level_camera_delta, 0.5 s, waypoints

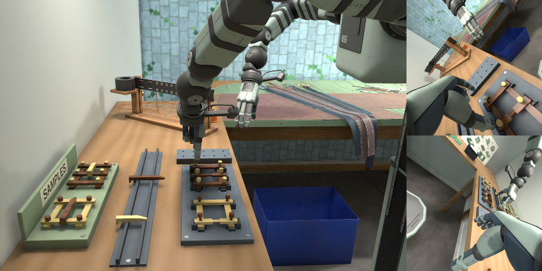R 144 331 1063, 1 100 0, -38 1 -92, 81, tips 13 -10 103, 18 89 104, 3 90 105, -11 90 102. L -15 331 813, -1 100 -1, 7 -1 -100, 47, tips 13 2 104, 13 -80 105, 5 -37 62, -8 -34 55. Base. Camera 399, 0 34 94, 100 -1 0

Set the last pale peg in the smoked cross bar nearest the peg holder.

R500500500 L500502505490467510470t500479500i500521500m500500500r500500500 B500500500
